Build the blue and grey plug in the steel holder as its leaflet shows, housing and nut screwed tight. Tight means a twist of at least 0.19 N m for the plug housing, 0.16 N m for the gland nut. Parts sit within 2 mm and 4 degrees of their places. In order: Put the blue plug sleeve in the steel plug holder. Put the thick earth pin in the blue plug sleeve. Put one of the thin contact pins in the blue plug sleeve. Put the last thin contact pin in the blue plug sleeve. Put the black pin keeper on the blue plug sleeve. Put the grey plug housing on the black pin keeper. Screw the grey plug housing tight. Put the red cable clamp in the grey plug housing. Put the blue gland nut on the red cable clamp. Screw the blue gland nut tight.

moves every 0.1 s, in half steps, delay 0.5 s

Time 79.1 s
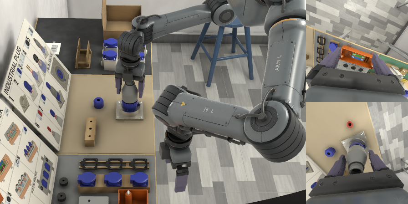C541 R489792598500600500599500490070e566723633 L525764480500600500522500402094e564665425

R500500500500396500500e492500502
R503502501500396500500e500502500
R502500499500398500500e501500497
R499500498500404500500e503500496
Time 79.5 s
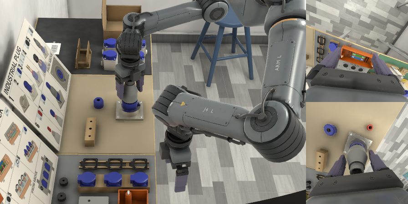C541 R489792598499600500577500564070e558723638 L524764480500600500522500402094e564665425

R500500500500422500500e504500498
R501500502500446500500
R500500500500474500500e497498504
hold
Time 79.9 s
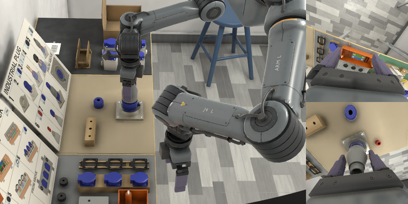C541 R489792598500600500518500598070e556722639 L525764480500600500522500402094e564665425

hold
hold
R500500500500500500460
R500500500500500500460
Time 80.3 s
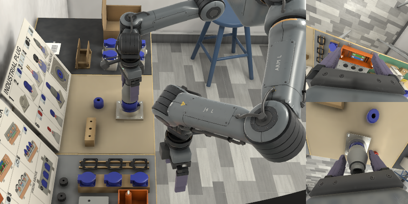C541 R489792598500600500460500592070e555722639 L525764480500600500522500402094e564665425

R500500500500500500460
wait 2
R500500500500500500460
R500500500500500500490
R500500500500500500490
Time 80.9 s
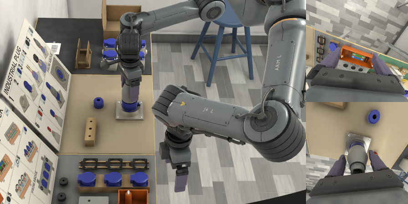C541 R489792598500600500457500590070e556722639 L524764480500600500522500402094e564665425

R500500500500510500490
R500500500500532500500
R500500500500558500500
R500500500500582500500
R499500498500598500500
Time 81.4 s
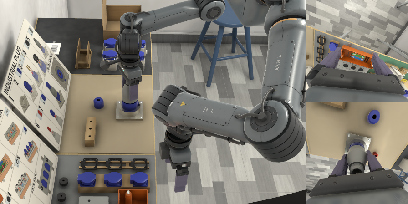C541 R489792598500600500457500591057e556722639 L524764480500600500522500402094e564665425

R500500500500604500500
R502500499500604500500
R502500499500604500500
R502500499500604500500
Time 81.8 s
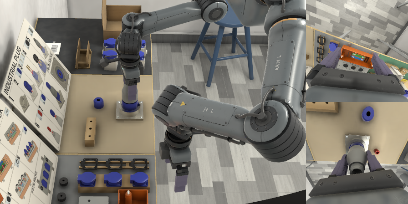C541 R489792598500600500480500598057e558723637 L524764480500600500522500402094e564665425

R499500498500604500500
R499500498500604500500
R499500498500604500500
R500500500498604501500
